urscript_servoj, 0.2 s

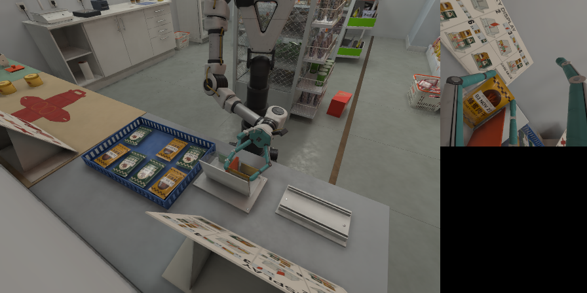R joints 23 3 -63 73 -71 -76 160, 657 18 157, 95 -30 0, -27 -84 48, 128, tips 0 -53 200, 95 55 194, -43 23 200. Torso joints 417. Base. Camera 1068 83 617, -71 -21 -68, -26 97 -3
servoj([0.3948, 0.0447, -1.1001, 1.2735, -1.2437, -1.3224, 2.7938])
rq_move(68)
set_thumb([0.000, -0.053, 0.200])
set_index([0.095, 0.055, 0.194])
set_middle([-0.043, 0.023, 0.200])
set_torso([0.417])
set_base([0.000, 0.000, 0.0000])

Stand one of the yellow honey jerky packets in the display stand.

servoj([0.3927, 0.0441, -1.1018, 1.2681, -1.2465, -1.3224, 2.7996])
rq_move(90)
set_thumb([0.000, -0.048, 0.199])
set_middle([-0.038, 0.018, 0.199])
